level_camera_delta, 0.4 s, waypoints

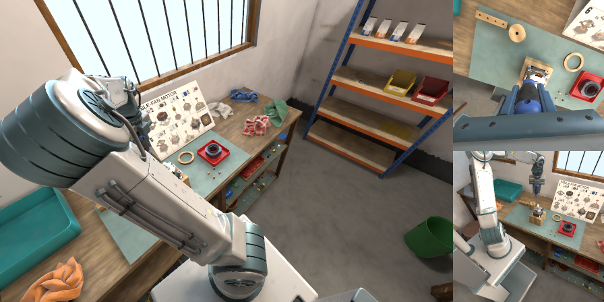R -300 483 472, -1 100 0, 31 1 95, 31. Base. Camera 781, 0 73 68, 100 0 0

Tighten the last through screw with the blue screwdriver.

R503498499500406501490 B500500500
